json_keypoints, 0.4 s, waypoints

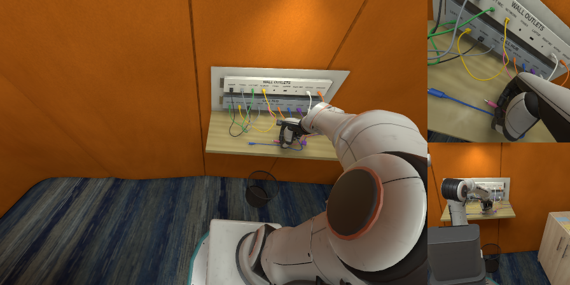R 524 -149 877, -2 4 -100, 98 -18 -3, 0, tips 25 55 155, 26 78 156, 9 62 105, -14 57 94, -30 56 85. Base. Camera 19 161 1418, 67 4 -74, 7 -100 0
{"arm": {"points": [527.0, -154.3, 996.9, 514.5, -147.4, 877.3, 534.2, -151.1, 876.7], "thumb": [24.6, 55.2, 154.6], "index": [26.2, 78.3, 155.9], "middle": [8.8, 61.7, 104.8], "ring": [-13.8, 56.8, 94.2], "little": [-30.4, 55.6, 84.7]}, "base": [0.0, 0.0, 0.000]}

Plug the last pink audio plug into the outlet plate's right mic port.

{"arm": {"points": [525.9, -153.6, 992.1, 512.7, -146.6, 872.6, 532.3, -150.2, 871.9], "thumb": [24.6, 58.6, 152.8], "index": [26.1, 75.7, 155.0], "middle": [8.9, 61.9, 98.7], "ring": [-13.8, 57.6, 88.2], "little": [-29.7, 56.2, 79.7]}, "base": [0.1, 0.0, 0.000]}
